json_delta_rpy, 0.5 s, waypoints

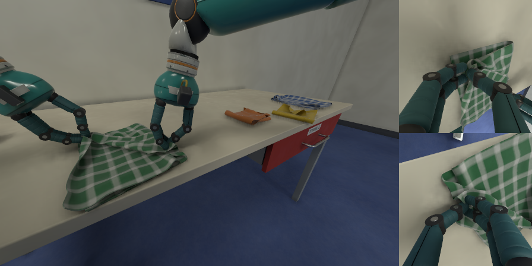R 462 71 825, -8 24 -97, -31 91 25, 0, tips 0 -3 146, 12 7 148, -12 2 146. L 477 289 833, 25 -40 -88, 45 -76 48, 0, tips 0 11 146, 12 -5 147, -12 -3 147. Base. Head 0 26. Camera 192 0 976, 90 0 -44, 0 -100 0

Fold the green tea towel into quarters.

{"right": {"position": {"x": -2.0, "y": 2.0, "z": 18.0}, "rotation": {"roll": -5.4, "pitch": -2.4, "yaw": 4.2}, "thumb": {"thumb_x": 0.0, "thumb_y": 12.1, "thumb_z": -5.8}, "index": {"index_x": 0.0, "index_y": -10.0, "index_z": -4.4}, "middle": {"middle_x": 0.0, "middle_y": -4.9, "middle_z": -2.3}}, "left": {"position": {"x": -0.7, "y": -0.6, "z": -0.1}, "rotation": {"roll": 0.5, "pitch": 0.3, "yaw": 0.0}, "thumb": {"thumb_x": 0.0, "thumb_y": -13.0, "thumb_z": -5.7}, "index": {"index_x": 0.0, "index_y": 8.3, "index_z": -3.5}, "middle": {"middle_x": 0.0, "middle_y": 9.3, "middle_z": -4.1}}, "base": {"forward": -0.2, "left": -0.4, "turn_left": 0.0}, "head": {"pan": -0.6, "tilt": -0.2}}
